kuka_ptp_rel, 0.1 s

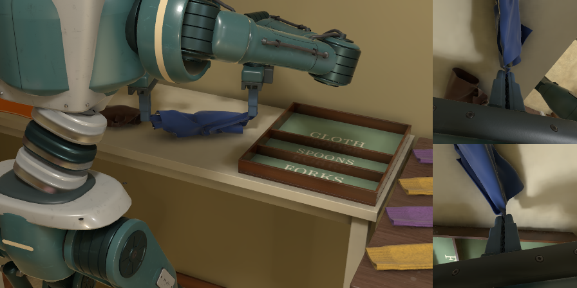R joints 64 42 -77 95 71 -88 -51, 471 -201 63, -1 0 -100, 98 22 -1, 3. L joints 70 22 -92 108 70 -86 9, 361 31 54, -1 0 -100, -98 -21 1, 3. Torso joints 376. Base. Camera -886 -650 719, 82 33 -46, 38 -93 1

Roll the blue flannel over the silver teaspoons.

R: PTP_REL {A1 -0.26, A2 0.48, A3 -0.02, A4 1.29, A5 -0.42, A6 -0.28, A7 2.18}
R: GRIP(3.7)
L: PTP_REL {A1 0.00, A2 0.21, A3 -0.04, A4 -0.40, A5 -0.07, A6 0.66, A7 -1.96}
L: GRIP(3.7)
